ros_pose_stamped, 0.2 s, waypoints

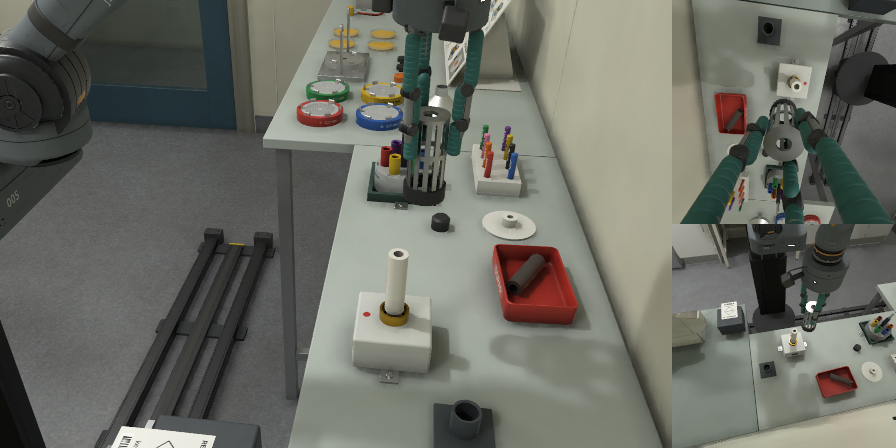R 646 60 290, 0 0 -100, -65 -76 0, 45. Base. Camera 619 -633 613, -10 83 -54, 99 12 1
pose: {position: {x: 0.6458, y: 0.0603, z: 0.2895}, orientation: {x: -0.938, y: 0.346, z: -0.001, w: 0.002}}
gripper: {position: 0.0447}
base: {forward: 0.0000, left: 0.0000, turn_left: 0.000}

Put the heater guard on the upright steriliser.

pose: {position: {x: 0.6270, y: 0.0248, z: 0.2702}, orientation: {x: -0.938, y: 0.347, z: 0.003, w: 0.001}}
gripper: {position: 0.0338}
base: {forward: 0.0000, left: 0.0004, turn_left: 0.000}
